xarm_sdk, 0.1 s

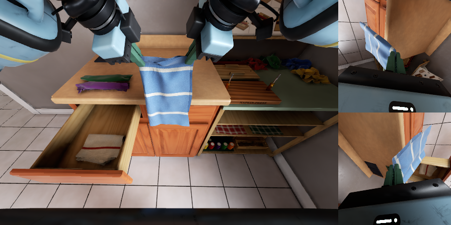R 524 -56 1124, 51 26 -82, -85 -1 -53, 2. L 523 80 1118, 51 -26 -82, 84 -4 54, 2. Base. Head 0 49. Camera 209 0 1257, 66 0 -75, 0 -100 0
right.set_servo_cartesian([524.1, -55.9, 1123.6, -146.9, 12.5, -81.1])
right.set_gripper_position(17)
left.set_servo_cartesian([523.2, 80.1, 1117.7, 146.6, 11.3, 79.7])
left.set_gripper_position(19)
base.move(0.0, 0.0, 0.0)
head.move(0.0, 48.6)

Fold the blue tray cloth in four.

right.set_servo_cartesian([523.8, -55.7, 1123.6, -146.8, 12.5, -81.1])
right.set_gripper_position(2)
left.set_servo_cartesian([523.3, 80.3, 1117.5, 146.6, 11.3, 79.7])
left.set_gripper_position(0)
base.move(0.1, 0.0, 0.0)
head.move(0.2, 48.6)
